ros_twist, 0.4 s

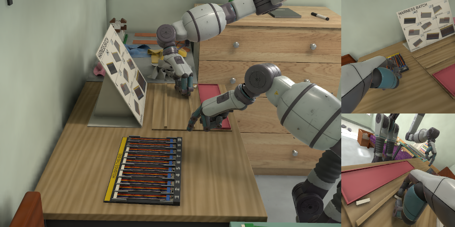R 525 -421 7, -3 5 -100, -43 90 6, 4, tips 24 40 133, 27 75 135, 8 54 93. L 440 40 75, -2 -25 -97, -100 3 2, 0, tips 44 -96 117, 40 -136 150, 7 -50 81. Base. Camera 594 1237 697, -1 -91 -42, -100 0 3

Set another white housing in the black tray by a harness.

right_twist: {linear: {x: 0.001, y: 0.002, z: -0.002}, angular: {x: 0.00, y: 0.00, z: 0.00}}
right_gripper: {position: 0.000}
right_thumb: {thumb_x: 0.000, thumb_y: 0.006, thumb_z: -0.001}
right_index: {index_x: 0.000, index_y: -0.009, index_z: -0.003}
right_middle: {middle_x: 0.000, middle_y: -0.001, middle_z: -0.016}
left_twist: {linear: {x: 0.000, y: 0.000, z: 0.000}, angular: {x: 0.00, y: 0.00, z: 0.00}}
left_gripper: {position: 0.000}
left_thumb: {thumb_x: 0.000, thumb_y: 0.000, thumb_z: 0.000}
left_index: {index_x: 0.000, index_y: 0.000, index_z: 0.000}
left_middle: {middle_x: 0.000, middle_y: 0.000, middle_z: 0.000}
cmd_vel: {linear: {x: 0.000, y: 0.000}, angular: {z: 0.000}}
